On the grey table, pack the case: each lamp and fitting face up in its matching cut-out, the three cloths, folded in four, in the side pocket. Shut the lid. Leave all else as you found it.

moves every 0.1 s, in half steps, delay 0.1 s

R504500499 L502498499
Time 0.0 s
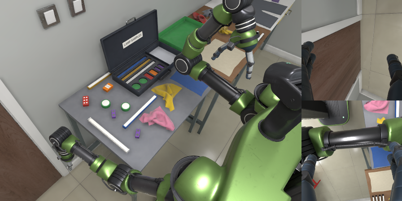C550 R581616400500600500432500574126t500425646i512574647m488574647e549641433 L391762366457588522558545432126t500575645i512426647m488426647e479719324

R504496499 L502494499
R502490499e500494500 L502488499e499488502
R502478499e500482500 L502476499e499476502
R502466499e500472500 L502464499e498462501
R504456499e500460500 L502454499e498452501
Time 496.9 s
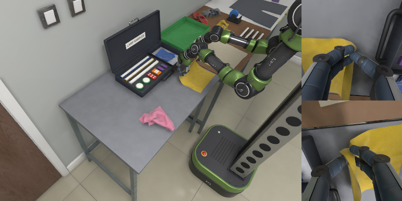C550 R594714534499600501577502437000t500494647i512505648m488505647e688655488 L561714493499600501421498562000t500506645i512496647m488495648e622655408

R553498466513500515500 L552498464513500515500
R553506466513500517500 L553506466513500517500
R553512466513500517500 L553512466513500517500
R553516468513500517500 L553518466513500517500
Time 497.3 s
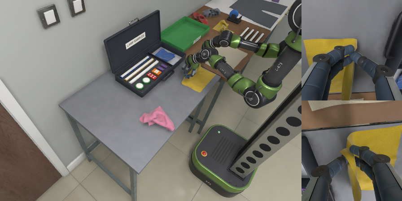C550 R602715528489599509577514437000t500494647i512505648m488505647e703655482 L570715487489599509422486561000t500505645i512496647m488495648e629655395

R551520468513500517500 L551520466513500517500
R547524469513500515500 L547524469513500515500
R543526471511500516500 L546526472510500514500
R542528473510500514500 L542528473510500514500
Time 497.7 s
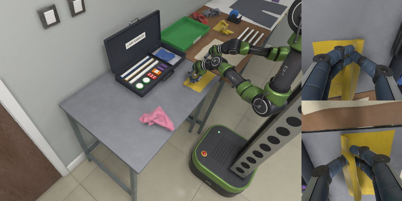C550 R610719523480597516575526439000t500494647i512505648m488505647e716653479 L578719482480597516424474560000t500505645i512496648m488495648e633654383

R541530476510500514500 L540528474510500514500
R537528477510500512500 L537528477510500512500
R533526478509500510500 L533526478509500510500
R531522478507500508500 L530524481507500508500
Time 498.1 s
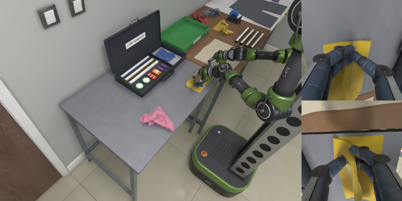C550 R617724519473594522572535440000t500494647i512505648m488505647e724651478 L584724478473594522426465558000t500505645i512496648m488495648e633652376

R526520482506500507500 L526522482506500507500
R525518484504500505500 L524520483504500505500
R523518485504500505500 L522518483504500505500
R523518485504500505500 L522516483504500505500
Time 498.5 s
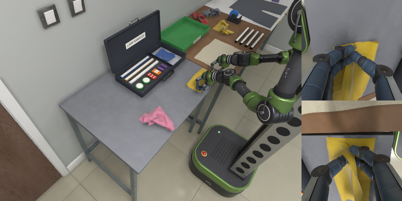C550 R621727516470592525571539441000t500494647i512505648m488505647e729650479 L589727475469592524428461557000t500505645i512496648m488495648e631652373

R521518486504500505500 L521516486504500505500
R516512489 L516514489503500503500
R512508492 L510510493
R507504496
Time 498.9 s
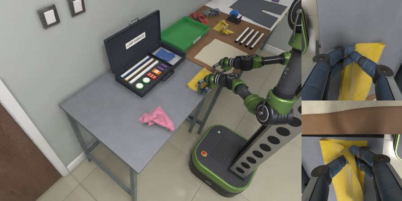C550 R624729514468591526570542442000t500494647i512505648m488505647e731649480 L591730474467591526429458556000t500505645i512496648m488495648e630651371

L503502497
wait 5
R501500502
hold
R500500500502500501500
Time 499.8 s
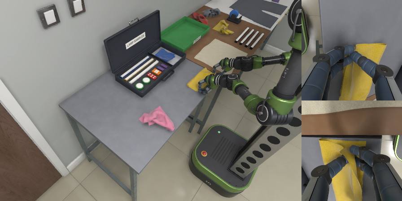C550 R624730514468591526570542442000t500494647i512505648m488505647e731649480 L592730473467591526429458556000t500505645i512496648m488495648e630651371

hold
hold
R500500500500500500500
hold
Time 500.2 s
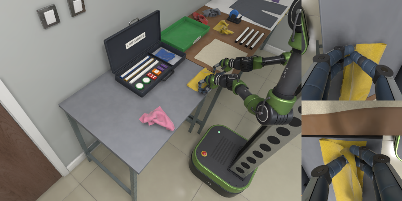C550 R624730514467590527570543442000t500494647i512505648m488505647e731649480 L592730473467591526429458556000t500505645i512496648m488495648e630651371

Rt500511494i500490495m500492496 Lt500491496i500508496m500508496
R502498499t500500497i500500497m500502498 Lt500501498i500499498m500499498
Rt500488499i500512499m500511499 Lt500512500i500489499m500489499
Rt500486499m500515499 Lt500515500i500489499m500489499
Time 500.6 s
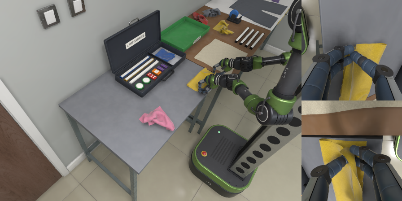C550 R624730514467591527570542442000t500493645i512506647m488506646e732649480 L592730473467591526429458556000t500506645i512494647m488494647e630651371

Rt500485501i500515500m500515501 Lt500515501i500485500m500486500
R500500500t500492500m500509500 Lt500507500i500491500m500491500
Rm500504500 Lm500495500
Rt500499500i500502500m500501500
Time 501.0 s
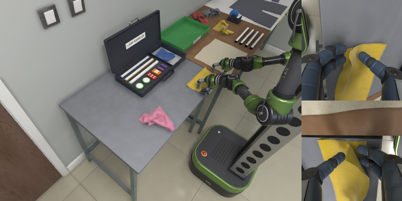C550 R624730514467591527570542442025t500478645i512520647m488520646e731649480 L592730473467591526429458556023t500521645i512481646m488481646e630651371

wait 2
R503498497 L501494498
R505496494 L501490498499500498500
R510492491499500498500 L503480495497500497500
R514488490 L504472493496500495500
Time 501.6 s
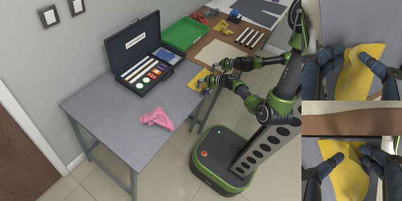C550 R624730514467591527570542442026t500478645i512521647m488521647e732649480 L592729473467591526429458556024t500521645i512480646m488480646e630651370

R517484487497500497500 L501462489494500493500
R517480487 L497454488493500492500
R514472485494500495500 L488446487490500488500
R511462488494500493500 L481440485489500484500
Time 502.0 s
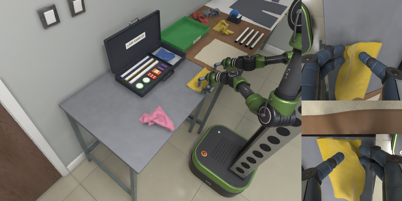C550 R627727512469592526571540442026t500478645i512521647m488521647e736647481 L592722471472593523427464557024t500521645i512480646m488480646e632650367

R504452493491502490500 L475434485487500483500
R497444497490502486500 L472432483486502481500
R487436504487504483500 L472434483487502483500
R478430509484506482500 L475440485487500485500
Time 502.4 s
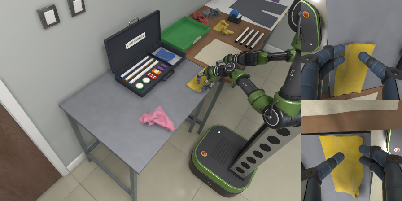C550 R628718511475594521572533439026t500478645i512521647m488521647e736647480 L588711468482597515423476560024t500521645i512480646m488480646e637650368

R472430510484506482500 L480452487490500488500
R470432511484506482500 L485466492491500490500
R476446509487506485500 L492482494
R483460507490504488500
